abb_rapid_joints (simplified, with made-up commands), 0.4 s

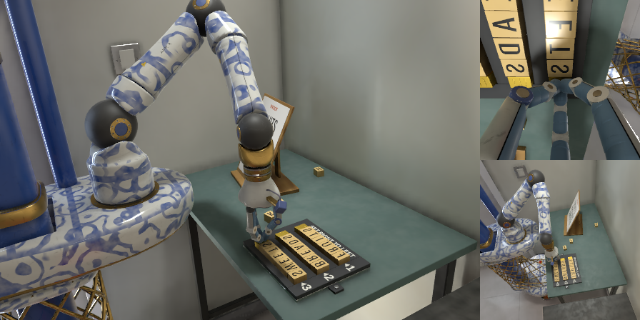R joints -12 48 -60 134 71 44 108, 310 -204 41, 0 1 -100, -86 50 0, 0, tips 0 -5 146, 5 4 146, -5 4 146. Torso joints 529. Base. Camera -47 -863 523, 40 84 -36, 88 -46 -8
MoveAbsJ [-12.1,48.3,-60.2,134.2,71.4,43.9,107.8], v10, fine, tool0;
g_MoveTo 0.0;
Set_thumb [0.0,-4.7,146.2];
Set_index [5.3,3.6,146.2];
Set_middle [-4.8,3.6,146.5];
Set_torso [529.3];
Set_base [0.0,0.0,0.0];

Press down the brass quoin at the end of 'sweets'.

MoveAbsJ [-13.0,48.0,-60.9,134.4,70.7,43.7,108.6], v10, fine, tool0;
g_MoveTo 12.3;
Set_thumb [0.0,0.8,138.2];
Set_index [-5.2,-2.9,133.7];
Set_middle [6.7,-3.9,133.5];
Set_base [0.0,0.1,0.0];
